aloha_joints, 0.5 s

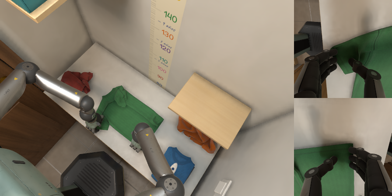R joints 79 31 -113 94 -63 -10 -28, 480 -167 26, -3 1 -100, -100 0 3, 28, tips 0 -24 144, 23 23 146, 0 22 146, -23 23 146. L joints 72 28 -106 105 -70 -20 -15, 403 107 26, -3 -1 -100, 100 -1 -3, 28, tips 0 23 144, 23 -23 146, 0 -23 146, -23 -23 146. Torso joints 805. Base. Camera 382 -284 1176, 28 21 -94, 61 -79 1
[1.255, 0.490, -1.843, 1.833, -1.228, -0.352, -0.268, 0.22, 0.000, 0.023, 0.144, 0.023, -0.023, 0.146, 0.000, -0.023, 0.146, -0.023, -0.023, 0.146, 1.385, 0.546, -1.966, 1.643, -1.095, -0.167, -0.485, 0.22, 0.000, -0.024, 0.144, 0.023, 0.023, 0.146, 0.000, 0.022, 0.146, -0.023, 0.023, 0.146, 0.805, 0.000, 0.000, 0.000]

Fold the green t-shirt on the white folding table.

[1.240, 0.485, -1.850, 1.810, -1.210, -0.360, -0.289, 0.23, 0.000, 0.024, 0.145, 0.023, -0.023, 0.147, 0.000, -0.023, 0.147, -0.023, -0.023, 0.147, 1.370, 0.538, -1.971, 1.619, -1.080, -0.170, -0.500, 0.23, 0.000, -0.025, 0.145, 0.023, 0.022, 0.146, 0.000, 0.022, 0.147, -0.023, 0.022, 0.146, 0.805, 0.000, 0.000, 0.000]
